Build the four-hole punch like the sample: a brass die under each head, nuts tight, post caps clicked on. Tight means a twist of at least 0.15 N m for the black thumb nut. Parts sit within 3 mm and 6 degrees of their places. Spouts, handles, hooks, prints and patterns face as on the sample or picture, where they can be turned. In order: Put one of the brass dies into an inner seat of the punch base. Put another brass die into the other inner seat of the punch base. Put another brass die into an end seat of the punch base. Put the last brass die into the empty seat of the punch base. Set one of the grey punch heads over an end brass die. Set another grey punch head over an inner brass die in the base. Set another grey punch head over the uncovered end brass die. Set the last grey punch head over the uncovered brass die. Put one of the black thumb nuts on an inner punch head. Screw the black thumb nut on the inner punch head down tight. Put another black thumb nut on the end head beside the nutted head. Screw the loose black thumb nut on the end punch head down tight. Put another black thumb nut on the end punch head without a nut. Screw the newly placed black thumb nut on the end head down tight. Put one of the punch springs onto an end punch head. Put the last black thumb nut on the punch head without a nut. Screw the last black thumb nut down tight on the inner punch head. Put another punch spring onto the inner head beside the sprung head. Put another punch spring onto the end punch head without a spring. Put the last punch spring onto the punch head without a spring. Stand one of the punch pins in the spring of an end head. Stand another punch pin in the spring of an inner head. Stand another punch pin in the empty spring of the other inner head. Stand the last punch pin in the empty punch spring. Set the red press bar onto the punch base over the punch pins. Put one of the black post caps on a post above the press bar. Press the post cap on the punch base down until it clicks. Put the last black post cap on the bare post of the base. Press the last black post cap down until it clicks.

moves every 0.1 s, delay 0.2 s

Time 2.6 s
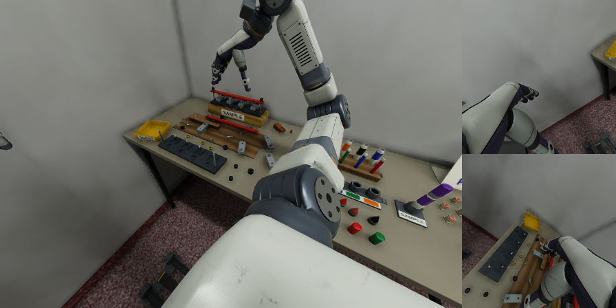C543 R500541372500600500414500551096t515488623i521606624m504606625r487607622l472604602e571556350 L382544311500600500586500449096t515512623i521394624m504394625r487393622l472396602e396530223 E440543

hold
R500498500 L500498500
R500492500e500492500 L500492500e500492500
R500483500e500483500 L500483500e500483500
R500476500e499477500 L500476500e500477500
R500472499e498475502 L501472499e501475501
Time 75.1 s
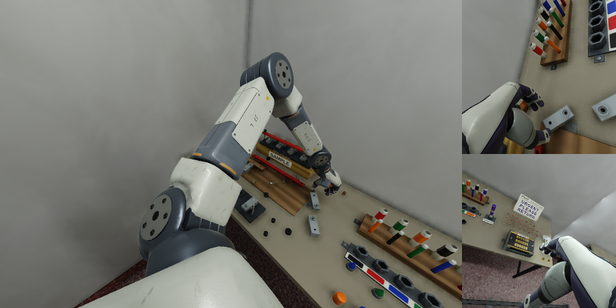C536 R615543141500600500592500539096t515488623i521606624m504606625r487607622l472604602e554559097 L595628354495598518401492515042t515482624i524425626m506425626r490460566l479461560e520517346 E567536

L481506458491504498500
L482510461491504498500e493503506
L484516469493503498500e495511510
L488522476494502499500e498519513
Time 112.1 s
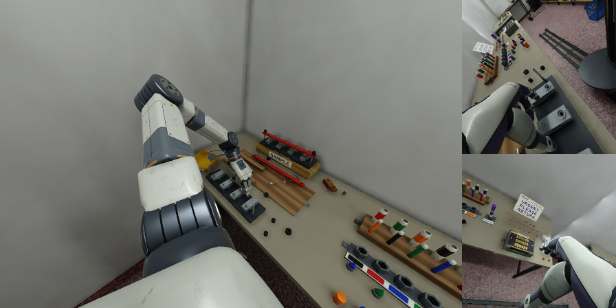C536 R615543141500600500592500539096t515488623i521606624m504606625r487607622l472604602e554559097 L511635369500600500436500577067t515508624i517397625m506456585r490459566l478460559e452531356 E567536

Lm500500497
hold
hold
hold
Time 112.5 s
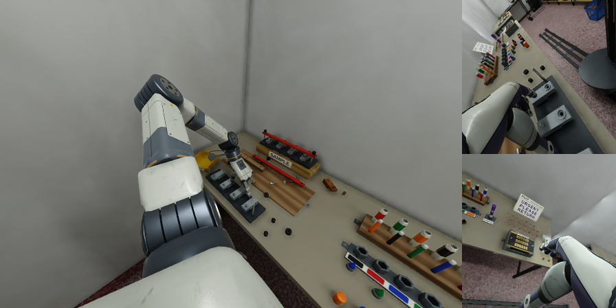C536 R615543141500600500592500539096t515488623i521606624m504606625r487607622l472604602e555559097 L511635369500600500436500577072t515512623i515395624m506456574r490459566l478460559e452531356 E567536

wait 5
L502493500t500488501i499514501
L506488500501500499500t500484501i499517501
L520488500503498496500t500486501i500515501
L533493500505495492500t500488500i500513500
L540498501506494489500t500487500i500513500
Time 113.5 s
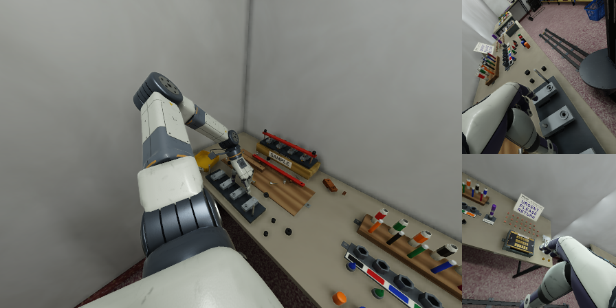C536 R615543141500600500592500539096t515488623i521606624m504606625r487607622l472604602e555559097 L513632370501600501436500577051t515499624i514409625m506456574r490459566l478460559e452529355 E567536

L540501501507493488500t500487500i500512500
L539505501508493487500t500489500i500505500
L536509501509493488500t500492500i500505500
L531516501508493490500t500500499
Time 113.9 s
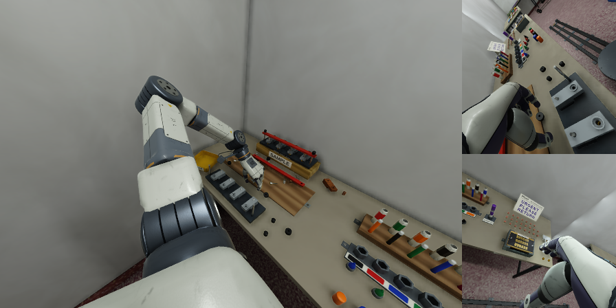C536 R615543141500600500592500539096t515488623i521606624m504606625r487607622l472604602e554559097 L530631370516598511429503571029t515484625i515424625m506456574r490459566l478460559e451534357 E567536

L525521500506495492500t501494498i502513498m500500498r500500498l501500499
L515520500504497494500t501498500i501503500m501500500r500501500l501500500
L507515500503498497500t501489498i501509498m500500498r500500499l500500499
L501507500t500499500i499499500m500500501r500500501l500500501
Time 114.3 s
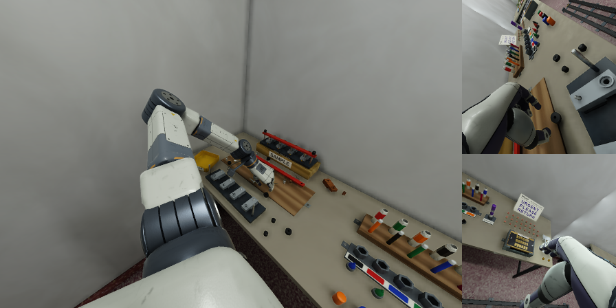C536 R615543141500600500592500539096t515488623i521606624m504606625r487607622l472604602e554559097 L542638371527594522425506565019t515478623i516432624m506457573r490459565l479461559e452544359 E567536

Lt499503501i499496501
hold
hold
Lt500501500
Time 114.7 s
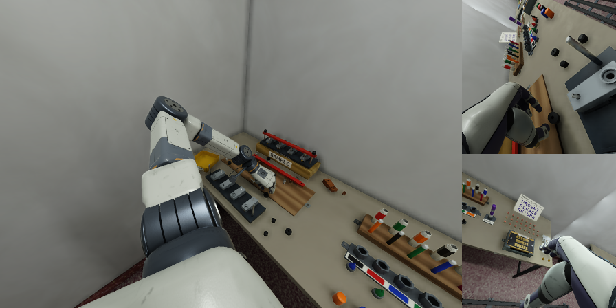C536 R615543141500600500592500539096t515488623i521606624m504606625r487607622l472604602e555559097 L543641371528593524424506564018t515477624i515431625m506457574r490460566l479461559e452546359 E567536

L501504500
L501509500500500499500
L501514500
L501515500
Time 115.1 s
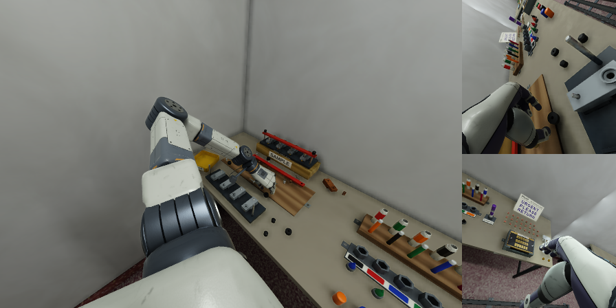C536 R615543141500600500592500539096t515488623i521606624m504606625r487607622l472604602e555559097 L543642371529593524424507564021t515478624i515429625m506457574r490460566l479461560e452547360 E567536

L501514500t500495500i500505500
L500510500
L500506499t500495500i500506500
Lt500496500i500506500
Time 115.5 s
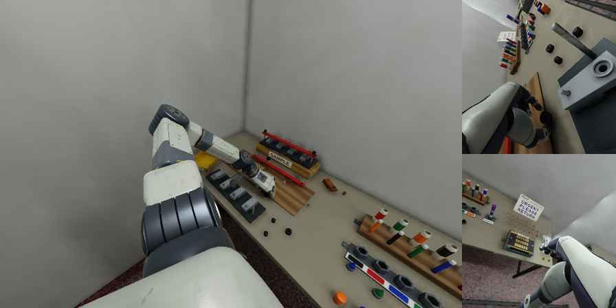C536 R615543141500600500592500539096t515488623i521606624m504606625r487607622l472604602e554559096 L543648371529593524424507564016t515475624i515432626m506457574r490460566l479461560e452553360 E567536

L500501500t500496500i500506500
Lt500496500i501506500
Lt500497499i500505498
Lt501490497i502511496m500500498r500500498l500500498
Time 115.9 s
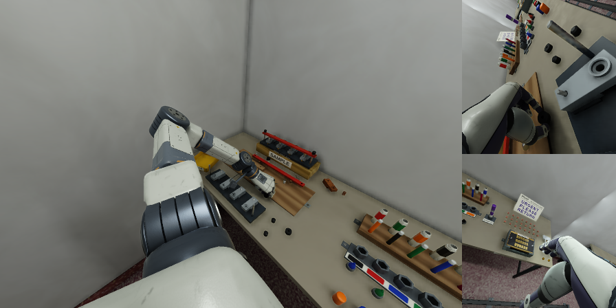C536 R615543141500600500592500539096t515488623i521606624m504606625r487607622l472604602e555559097 L544648371529593524424507564011t515472625i515436626m506457574r490460566l479461560e452553360 E567536

Lt502484495i503516494m500500497r500500497
Lt501488497i502511497m500500497l501500497
Lt501491498i501509498m500500497r500500497
Lt500494498i500506498m500500497r500500497l501499498
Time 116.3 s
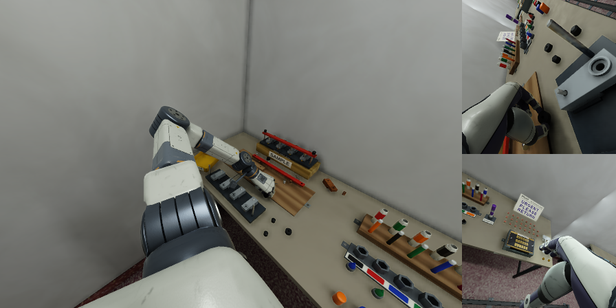C536 R615543141500600500592500539096t515488623i521606624m504606625r487607622l472604602e554559097 L544648371529593524424507564009t515471624i516438625m506456571r490460563l479461557e452553360 E567536

L500500500t501493498m500500497l500500498
L500496500m500500497r500500497l500500498
L500489500m500500497l500500498
L497479501498499502500
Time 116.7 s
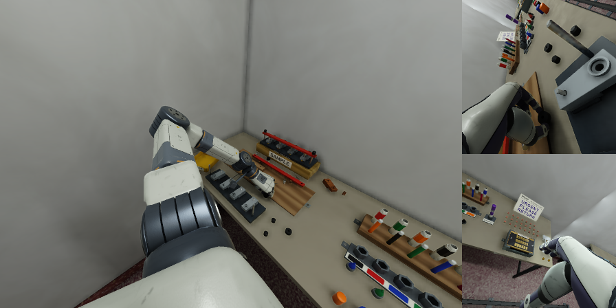C536 R615543141500600500592500539096t515488623i521606624m504606625r487607622l472604602e554559097 L543648371529593524424507564010t515472624i515438625m507456568r490460560l479460555e452552360 E567536

L492468501496498505500m500500497r500499498l500499498
L484466503493496508500
L476473503491494510500
L468483505489494511500i501508498m500499499r500499499l500499499
